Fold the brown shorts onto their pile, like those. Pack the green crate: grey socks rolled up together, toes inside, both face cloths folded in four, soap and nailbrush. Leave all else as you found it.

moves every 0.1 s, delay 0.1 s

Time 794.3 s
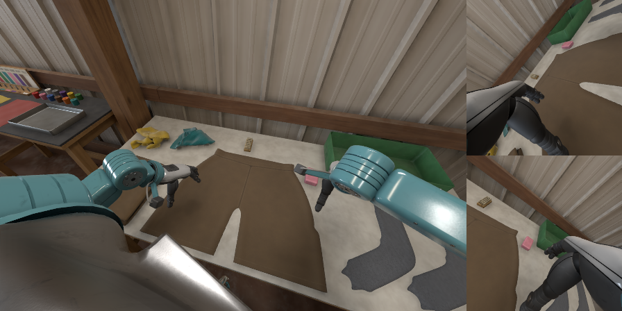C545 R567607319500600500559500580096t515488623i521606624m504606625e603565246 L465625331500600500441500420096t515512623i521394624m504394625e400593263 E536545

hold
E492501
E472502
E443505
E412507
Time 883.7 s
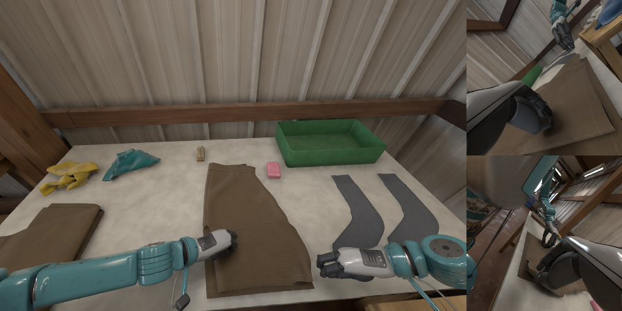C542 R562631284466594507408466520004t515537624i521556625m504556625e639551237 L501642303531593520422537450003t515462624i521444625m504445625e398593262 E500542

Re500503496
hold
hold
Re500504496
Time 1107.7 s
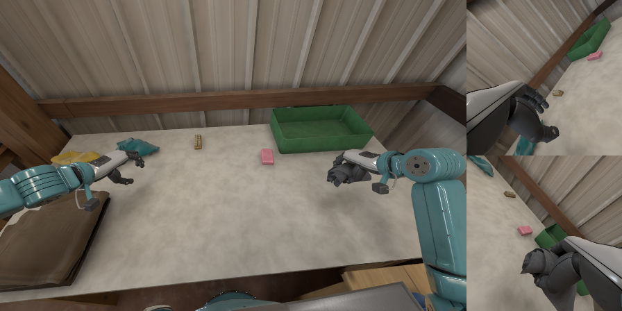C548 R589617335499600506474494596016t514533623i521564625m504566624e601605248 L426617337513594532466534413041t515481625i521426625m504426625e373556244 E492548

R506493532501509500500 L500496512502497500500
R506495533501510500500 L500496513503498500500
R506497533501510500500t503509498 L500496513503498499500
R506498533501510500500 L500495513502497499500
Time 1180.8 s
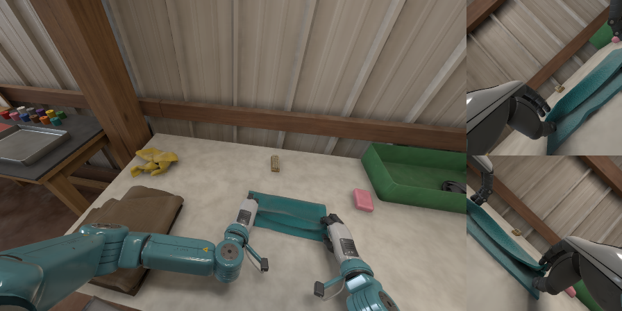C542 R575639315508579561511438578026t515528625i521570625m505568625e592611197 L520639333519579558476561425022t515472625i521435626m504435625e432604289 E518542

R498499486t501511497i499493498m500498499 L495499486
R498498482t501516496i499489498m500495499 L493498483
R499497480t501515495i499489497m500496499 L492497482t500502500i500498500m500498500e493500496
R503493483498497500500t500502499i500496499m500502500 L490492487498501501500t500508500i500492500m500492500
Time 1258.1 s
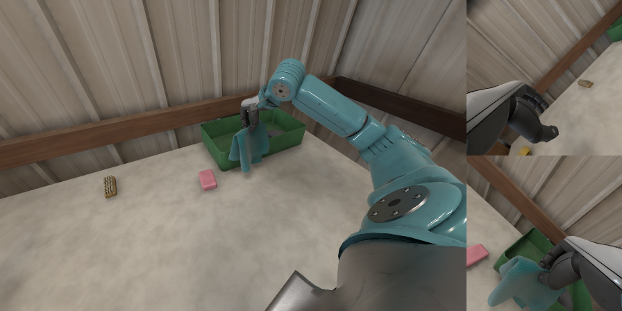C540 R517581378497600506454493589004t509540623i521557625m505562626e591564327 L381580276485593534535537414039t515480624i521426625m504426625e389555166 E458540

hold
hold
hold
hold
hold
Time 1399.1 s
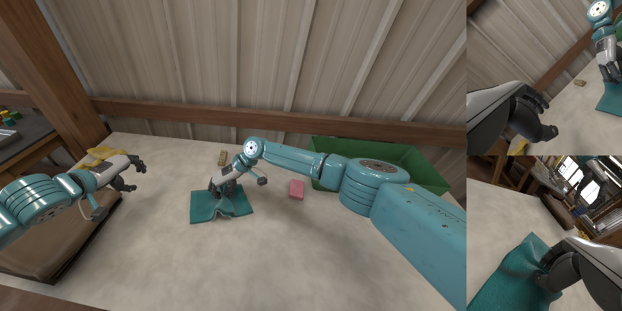C542 R495633346498600500401498488013t516536623i521563625m504565624e570569304 L433602337510591539477541412038t515479625i521427625m504427625e378578239 E495542

R501477500499501499500i500493498
R502477500t500507498
R503477500500502500500m500498499e510485504
R503477501500503500500t500508498
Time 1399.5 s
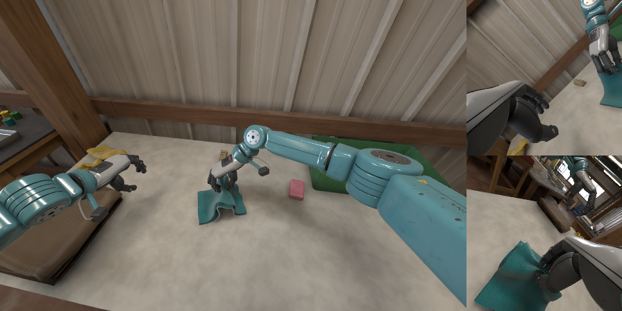C542 R496623346499600500401499490013t516536623i521563625m504564624e574564306 L433602337510591539477541412038t515479625i521427625m504427625e378578239 E495542

R504477501500503500500m500498499
R503477500499502500500
R504477500499502500500m500497500
R503478500500503500500
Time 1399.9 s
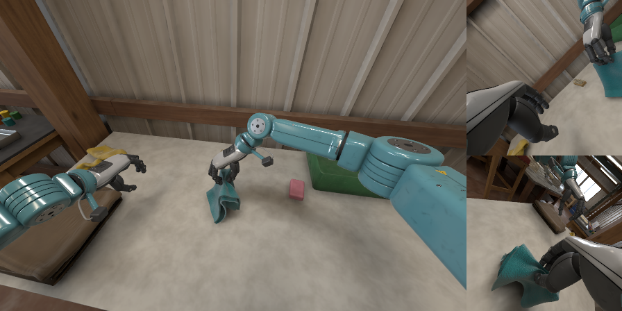C542 R497613346499600499400499493012t516536623i521563625m504564624e577558306 L433602337510591539477541412038t515479625i521427625m504427625e378578239 E495542

R503479501500503500500i499493498
R503482500500502500500
R502487500t501509497
R501493500500501500500i500493498
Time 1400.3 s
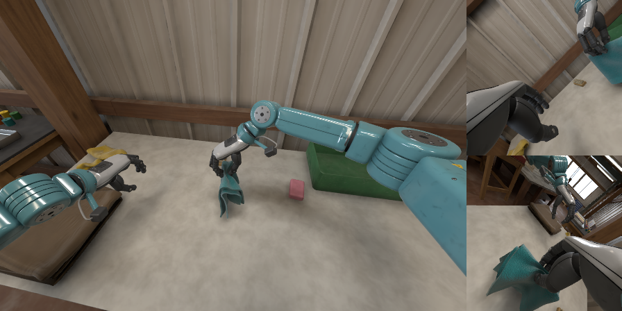C542 R499605346499600500400499497012t515536623i521562625m504563625e580555307 L433602337510591539477541412038t515479625i521427625m504427625e378578239 E495542

R501497500
hold
hold
hold
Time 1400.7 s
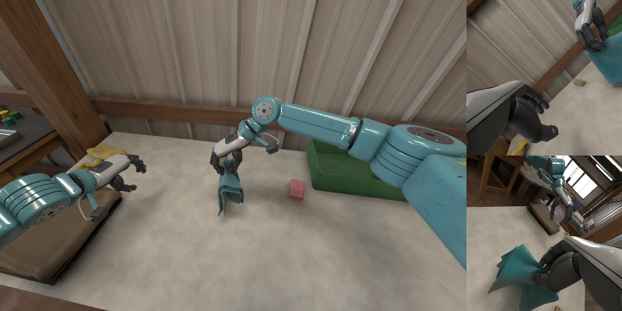C542 R499604346499600500400499498012t515536623i521562625m504564625e580554306 L433602337510591539477541412038t515479625i521427625m504427625e378578239 E495542

hold
hold
hold
hold
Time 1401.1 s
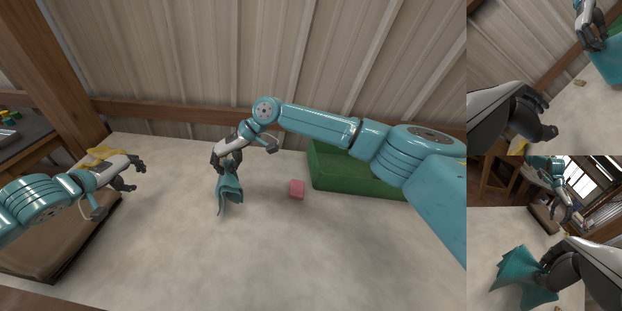C542 R499604346499600500400499498012t515536623i521562625m504564625e580554306 L433602337510591539477541412038t515479625i521427625m504427625e378578239 E495542

hold
hold
hold
hold
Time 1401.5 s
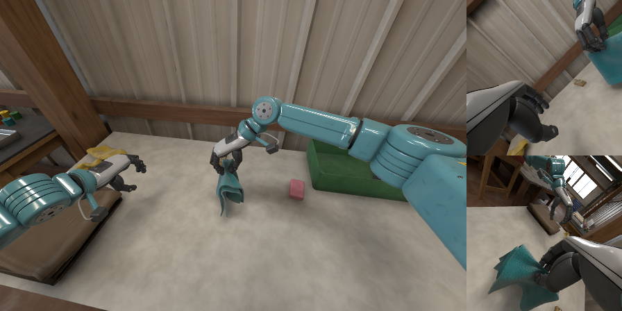C542 R499604346499600500400499498012t515536623i521562625m504564625e580554306 L433602337510591539477541412038t515479625i521427625m504427625e378578239 E495542

hold
hold
hold
hold
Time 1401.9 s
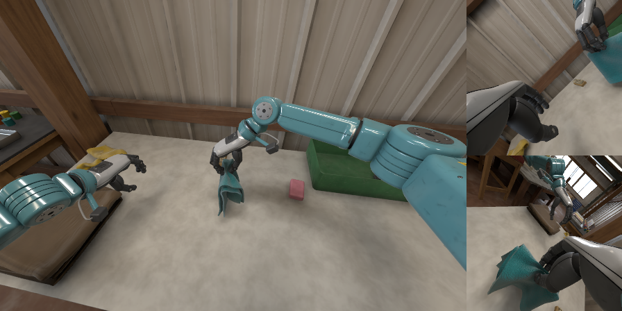C542 R499604346499600500400499498012t515536623i521562625m504564625e580554306 L433602337510591539477541412038t515479625i521427625m504427625e378578239 E495542

hold
hold
hold
hold
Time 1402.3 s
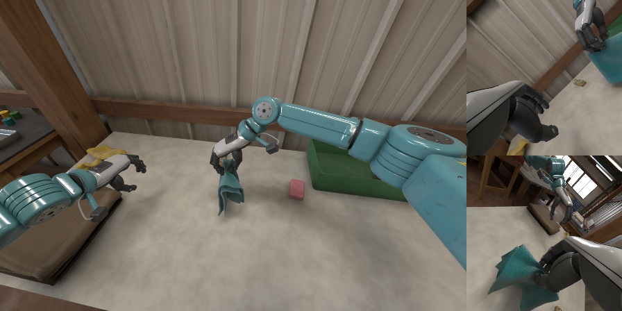C542 R499604346499600500400499498012t515536623i521562625m504564625e580554306 L433602337510591539477541412038t515479625i521427625m504427625e378578239 E495542

R503499500500502500500
R508498499500504501500
R516497498500507501500e521495495
R524496497500509501500e529493492
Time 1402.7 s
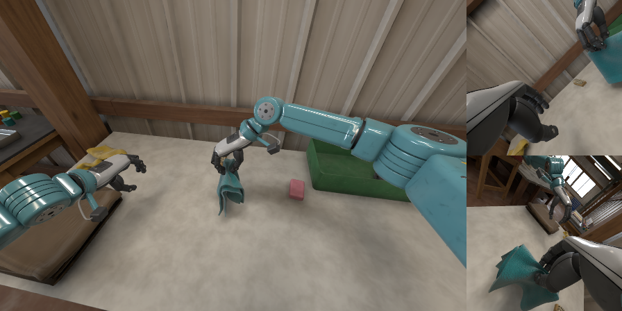C542 R501604346498600500400498502012t515536623i521562625m504564625e585553305 L433602337510591539477541412038t515479625i521427625m504427625e378578239 E495542

R530495497501512501500
R533495496501514501500
R535494496500515502500i499493498m500497499
R535494496500515502500
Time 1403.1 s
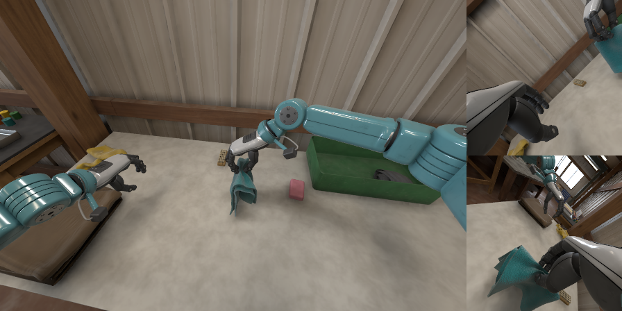C542 R514601344497600502402496520012t514536623i521562625m504564625e600551299 L433602337510591539477541412038t515479625i521427625m504427625e378578239 E495542

R535494496500515501500
R535494496500515501500
R535494497500515501500e530492477
R535495497500515501500e528492476
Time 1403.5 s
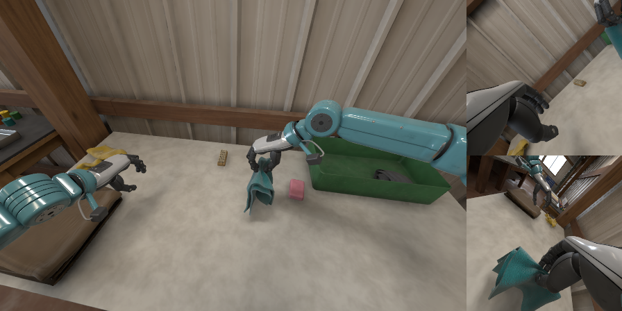C542 R529599343495600503409494541011t513536623i521561625m504563625e613549290 L433602337510591539477541412038t515479625i521427625m504427625e378578239 E495542

R535496497500515501500e526494475
R535496497501516501500
R535496497501516501500
R534497498500517501500
